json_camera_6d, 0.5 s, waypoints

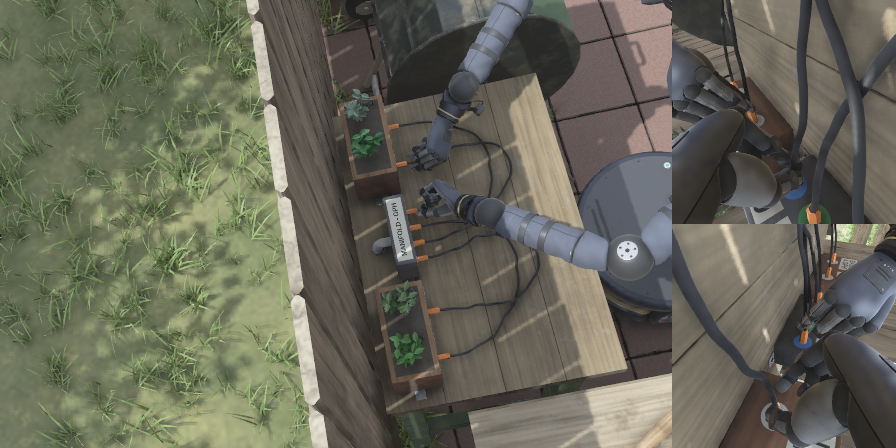R 196 -156 2053, -73 39 57, 19 91 -37, 7, tips 15 31 124, 16 63 126, 6 44 74, -10 40 66, -21 39 59. L 204 -34 2002, -78 35 52, 0 83 -56, 0, tips 20 -41 125, 25 -53 126, 7 -44 66, -10 -42 58, -22 -41 53. Base. Camera 1894, -15 -38 -91
{"right": {"position": [0.196, -0.156, 2.053], "rotation": [0.659, 0.163, 0.734, 0.192, 0.907, -0.374], "gripper": 0.007, "thumb": [0.015, 0.031, 0.124], "index": [0.016, 0.063, 0.126], "middle": [0.006, 0.044, 0.074], "ring": [-0.010, 0.040, 0.066], "little": [-0.021, 0.039, 0.059]}, "left": {"position": [0.204, -0.034, 2.002], "rotation": [0.625, 0.435, 0.648, 0.000, 0.830, -0.558], "gripper": 0.000, "thumb": [0.020, -0.041, 0.125], "index": [0.025, -0.053, 0.126], "middle": [0.007, -0.044, 0.066], "ring": [-0.010, -0.042, 0.058], "little": [-0.022, -0.041, 0.053]}, "base": [0.000, 0.000, 0.000]}

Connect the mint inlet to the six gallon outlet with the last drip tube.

{"right": {"position": [0.193, -0.155, 2.056], "rotation": [0.661, 0.163, 0.733, 0.192, 0.907, -0.375], "gripper": 0.007, "thumb": [0.015, 0.031, 0.124], "index": [0.016, 0.063, 0.125], "middle": [0.006, 0.044, 0.074], "ring": [-0.010, 0.040, 0.065], "little": [-0.021, 0.039, 0.059]}, "left": {"position": [0.196, -0.032, 2.002], "rotation": [0.619, 0.435, 0.654, 0.006, 0.830, -0.558], "gripper": 0.000, "thumb": [0.016, -0.057, 0.119], "index": [0.019, -0.036, 0.119], "middle": [0.007, -0.045, 0.065], "ring": [-0.010, -0.042, 0.058], "little": [-0.022, -0.041, 0.053]}, "base": [0.000, 0.000, 0.000]}
